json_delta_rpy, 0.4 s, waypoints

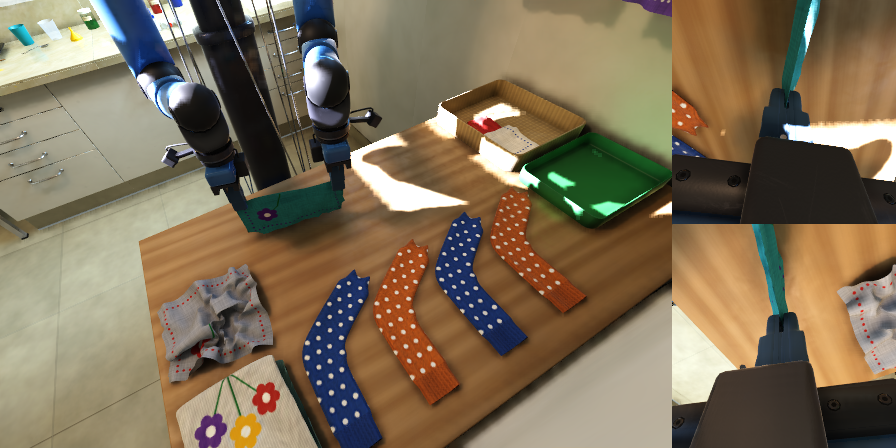R 455 -143 121, 2 0 -100, 97 -22 2, 2. L 505 69 120, 2 -1 -100, -97 22 -2, 2. Base. Camera 984 -113 601, -60 21 -77, 42 90 -8

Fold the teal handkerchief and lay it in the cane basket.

{"right": {"position": {"x": -2.7, "y": -23.9, "z": 12.9}, "rotation": {"roll": -0.7, "pitch": -2.0, "yaw": -13.5}, "grip": 0.00}, "left": {"position": {"x": 44.9, "y": -40.1, "z": 14.0}, "rotation": {"roll": -0.4, "pitch": -2.2, "yaw": -13.7}, "grip": 0.00}, "base": {"forward": 0.0, "left": -0.2, "turn_left": 0.0}}
